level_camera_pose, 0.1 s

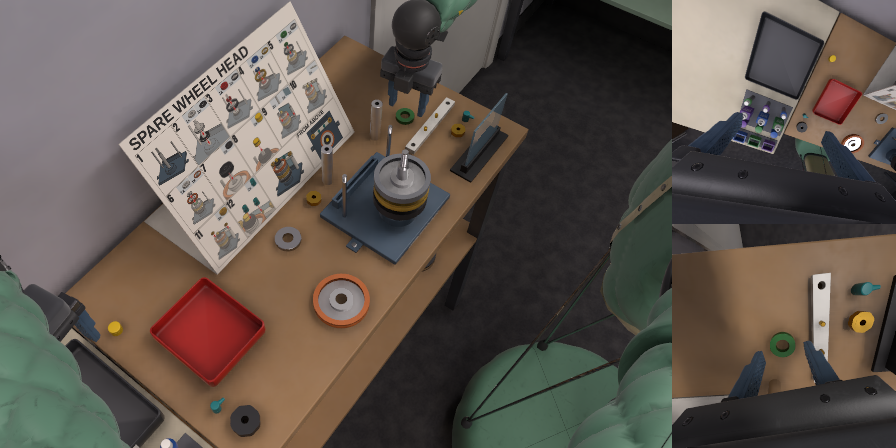R 138 1000 928, 1 100 0, 88 0 -48, 54. L -331 717 251, 0 100 0, 47 0 88, 110. Camera 1903, -1 84 54, 100 1 0
R534750482501600500588500452054 L417679313500600500547500588110

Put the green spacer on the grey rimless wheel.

R534752482500600499588500453054
